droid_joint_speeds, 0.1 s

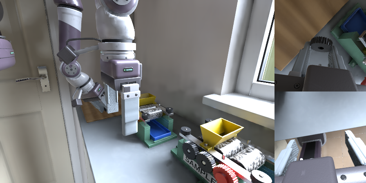R joints 4 37 10 123 3 10 -7, 375 -212 167, 0 1 -100, 0 -100 -1, 94. L joints -27 45 45 98 32 -40 36, 420 87 61, 54 10 -84, 55 -79 26, 36. Torso joints 880. Base. Camera 281 -470 304, 45 85 -28, 88 -47 0

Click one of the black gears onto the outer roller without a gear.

[0.00, 0.00, 0.00, 0.00, 0.00, 0.00, 0.00, 0.00, -0.31, 0.12, 0.14, -0.11, -0.05, -0.55, -0.11, 0.72, 0.000, 0.000, 0.000, 0.00]
